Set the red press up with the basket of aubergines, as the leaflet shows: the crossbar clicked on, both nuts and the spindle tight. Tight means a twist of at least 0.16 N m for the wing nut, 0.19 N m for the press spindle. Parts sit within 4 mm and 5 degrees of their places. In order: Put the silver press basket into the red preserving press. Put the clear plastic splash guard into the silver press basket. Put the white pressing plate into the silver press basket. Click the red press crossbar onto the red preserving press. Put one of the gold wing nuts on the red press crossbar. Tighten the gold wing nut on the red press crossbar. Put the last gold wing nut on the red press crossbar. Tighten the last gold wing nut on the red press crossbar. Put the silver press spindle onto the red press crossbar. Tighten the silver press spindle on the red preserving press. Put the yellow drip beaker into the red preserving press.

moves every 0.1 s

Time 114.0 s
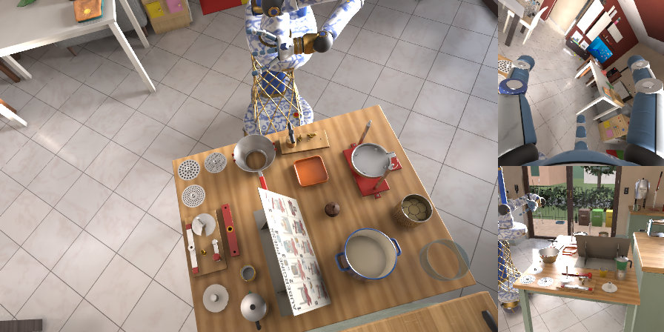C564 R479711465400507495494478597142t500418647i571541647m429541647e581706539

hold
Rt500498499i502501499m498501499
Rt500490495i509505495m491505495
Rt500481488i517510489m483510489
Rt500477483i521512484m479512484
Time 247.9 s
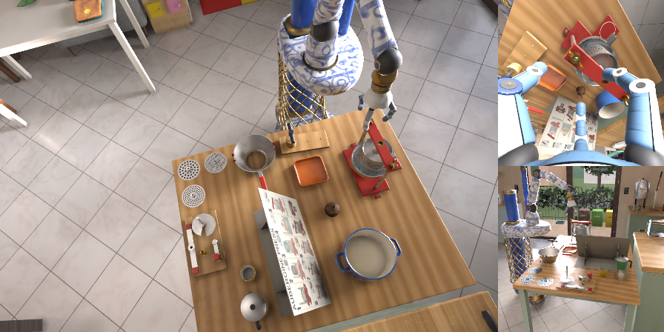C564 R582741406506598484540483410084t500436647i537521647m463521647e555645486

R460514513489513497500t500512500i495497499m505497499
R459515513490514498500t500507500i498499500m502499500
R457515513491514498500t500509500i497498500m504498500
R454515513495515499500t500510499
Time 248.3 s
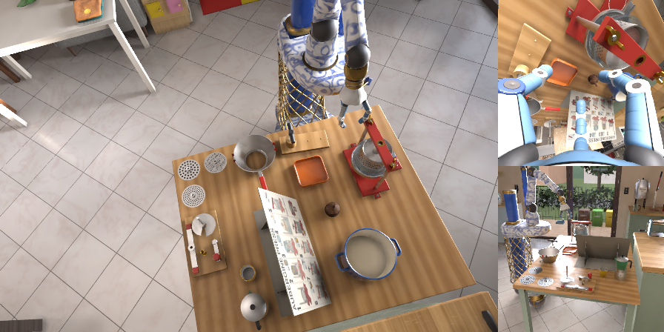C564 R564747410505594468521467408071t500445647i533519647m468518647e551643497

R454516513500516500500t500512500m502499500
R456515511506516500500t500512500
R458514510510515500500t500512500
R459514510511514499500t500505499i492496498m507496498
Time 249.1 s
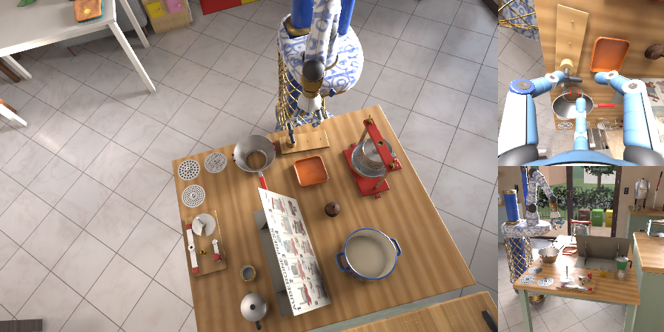C564 R528759420498599487480487403051t500464647i528516646m472516646e545645486

R464533509508513498500t500501500i502501500
R476535506507511498500
R488532503505509499500
R495525502
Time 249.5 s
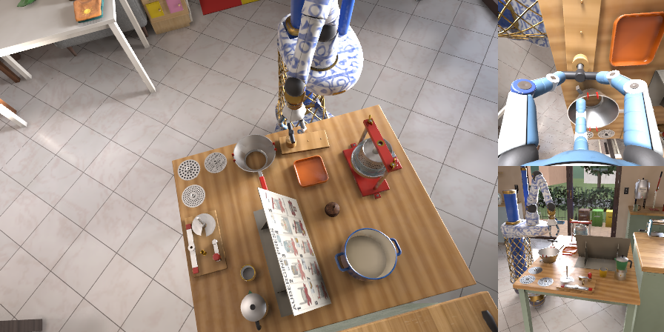C564 R515775423500600499461499408053t500465647i530517647m470517647e539651472

R499516501
R500506500500500500500
hold
R500500500
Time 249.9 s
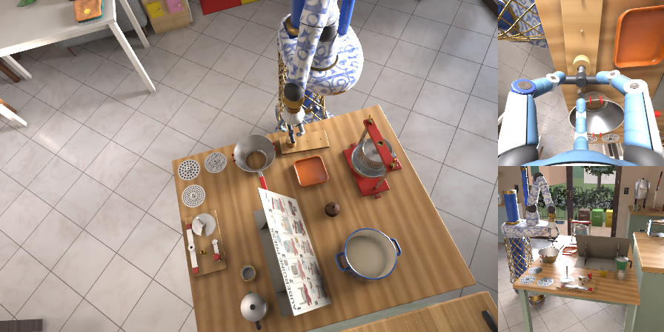C564 R514779423500600500460500408054t500465647i530517647m470517647e538653468

hold
R500501500
R500508500
R500515500
R500518500
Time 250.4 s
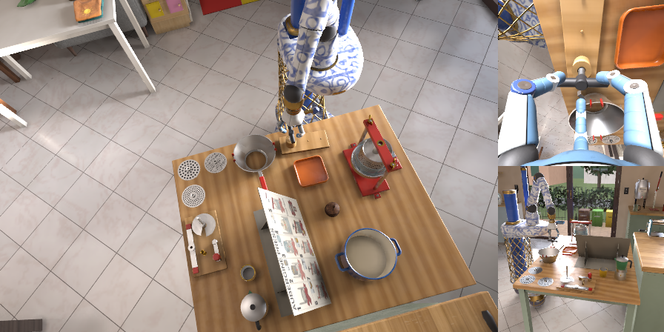C564 R514782423500600500460500408054t500465647i530517647m470517647e537655466

R500517500t500503500i498499500m502499500
R500511501499500500500t500508500i493496500m507496500
R500506501t500512500i490494500m510494500
Rt500512500i490494500m510494500
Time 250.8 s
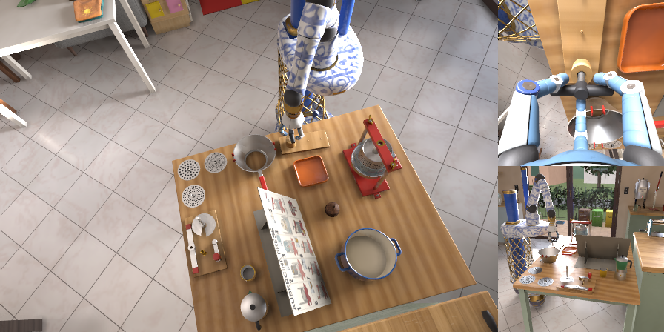C564 R514787424500600499460500408040t500472647i525514647m476514647e536657463

Rt500512500i490494500m511494500
Rt500502499i497498499m503498499
Rt500509495i487493493m514492492
Rt500516490i478489486m524486484
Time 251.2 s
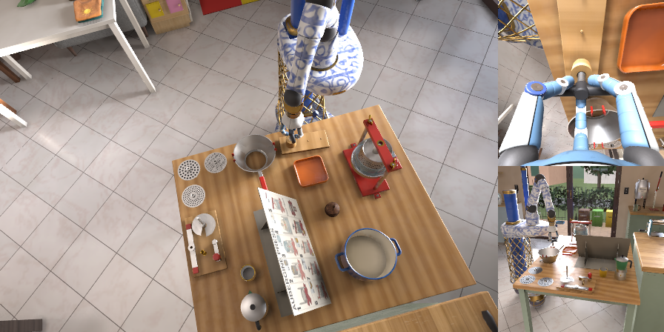C564 R514788424500600499460499408027t500480647i519510647m480511647e536657463

Rt500521489i474487483m528483481
R500498500t500518490i478493487m527482481
R500490500t500514492i480499489m528481480
R500480500t500513493i480500491m527481481
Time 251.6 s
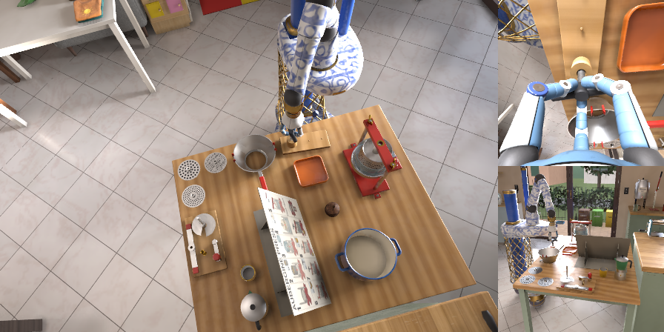C564 R514787424500600499460499408016t500486643i513501642m483512646e536656464

R500468500i479501490m526481481
R501458499i479502490m525480481
R506455497501502500500i478502490
R513457494501505501500
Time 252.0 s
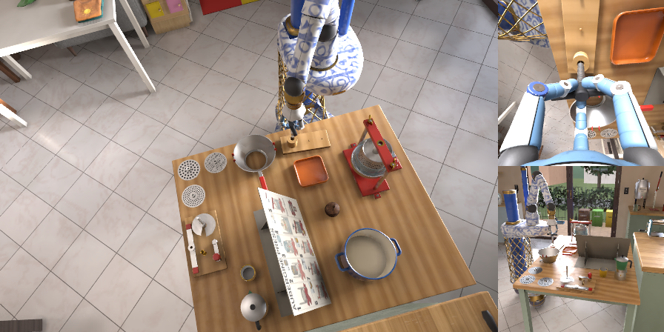C564 R515770423500600499459499409016t500487643i512503642m481511646e541650474

R524464487501508502500i479502490
R535470483501509502500
R541474480501510501500i481502491m529482480
R543475479501510501500
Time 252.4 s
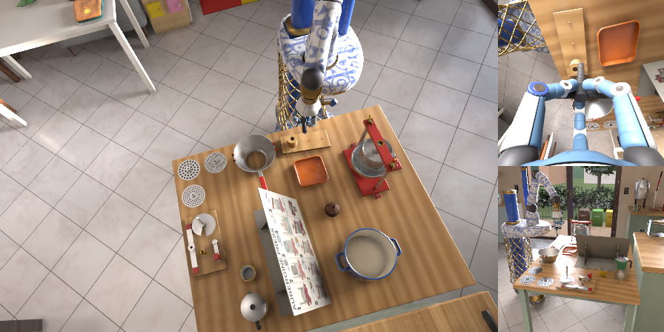C564 R527758418498600500449499414016t500487643i510505642m479510646e547647480

R544476479501510502500t499511494
R544476479500511502500
R544475479500512501500
R544475479500512501500t499510495i483502492m531482479
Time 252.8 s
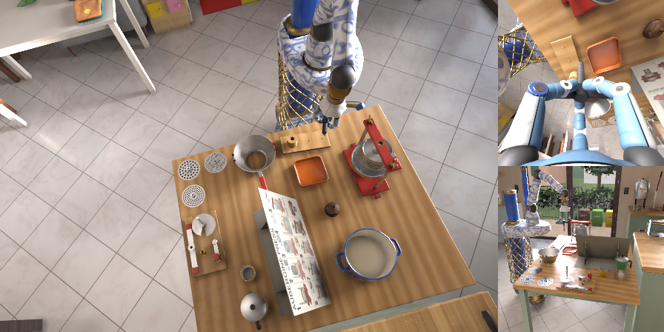C564 R548746408496600502435499424016t500487643i510506642m478510646e553647479

R544476479500512502500
R545475479500512502500e511506487
R544475479500512502500
R543475479500511502500t499510495i483503493m531482478
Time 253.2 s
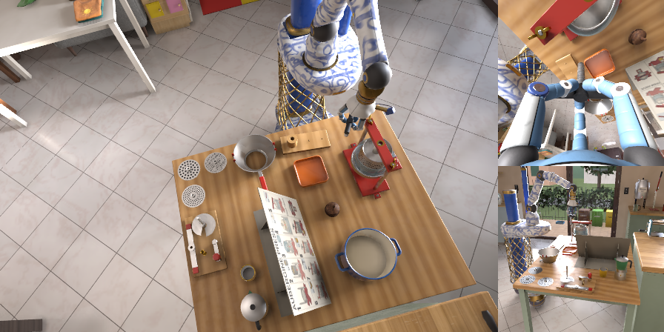C564 R567735399494600504422497437016t500487643i510506642m478510646e559650474

R544476480500510502500t499510495
R544476480499510501500t499509495i484503493m532483477
R541478481499509501500t500513492i482490487m531485481
R537482483499508501500
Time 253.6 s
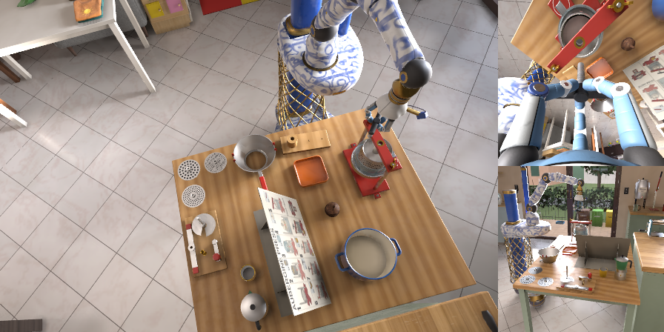C564 R586725391492600505414496449016t500487643i511505642m479510646e567656465

R529493486500506501500
R519505490500504501500
R510511495i480495488m527482482
R504511499
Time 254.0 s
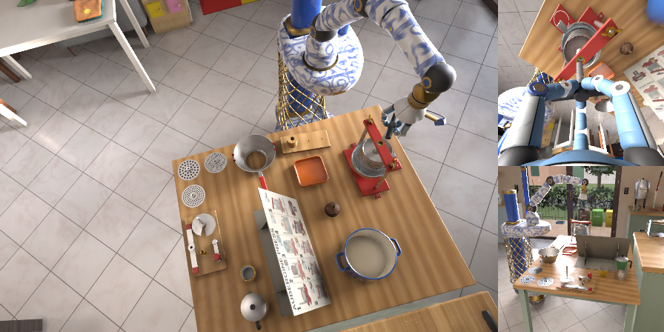C564 R595725387491599506411494455016t500487643i512503642m481511646e572662459

R500507501
hold
Ri479496488
hold
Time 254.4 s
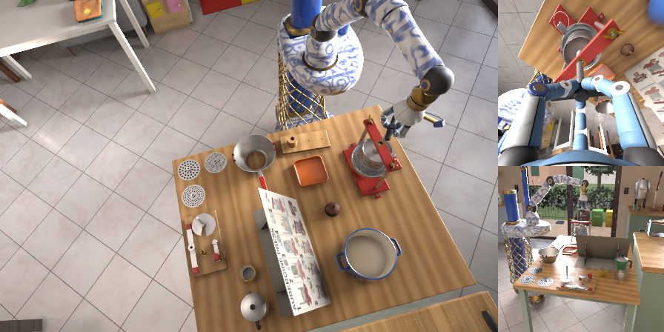C564 R595727387491599505411494455016t500487643i512503642m480511646e572662459

hold
R498499501498500500500m527481482
R496500503496500501500
R497501504i479497487m527481481
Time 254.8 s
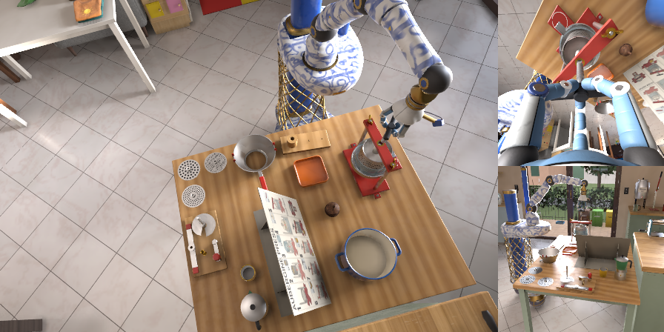C564 R594727387491600503411494455016t500487643i511503642m480510646e572660461

R499503502
R500505500
R499505500
R500505501
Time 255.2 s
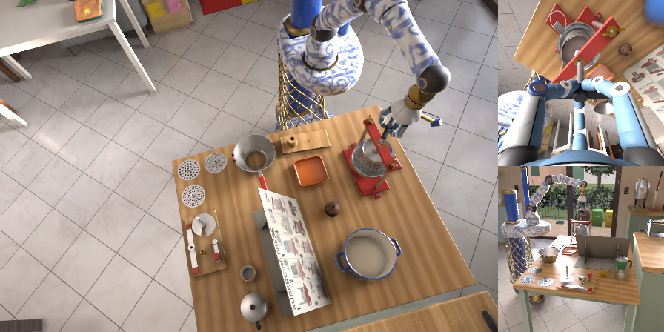C564 R594729388490600502411492455015t500487643i510504642m478509646e572660462

R500505500499500500500i480497489m529483481
R500505500
R500505500
R500505500
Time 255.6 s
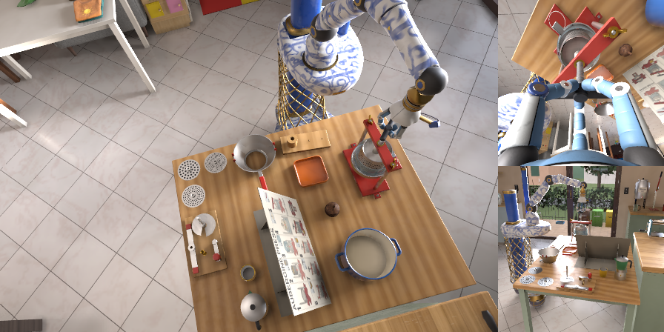C564 R594732388490600501411492455015t500488642i510504642m478509646e572659462

R500505500
R500505500
R500505500
R499499501
